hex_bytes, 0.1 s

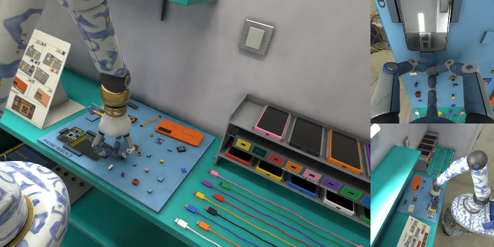R -126 539 568, 1 100 0, 86 -1 52, 20, tips 0 -20 133, 14 8 133, -16 9 133. Base. Camera 1375, 10 57 82, 99 -17 0

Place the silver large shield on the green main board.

8F37637FF800800800F6D800800800800800800800800800800800800
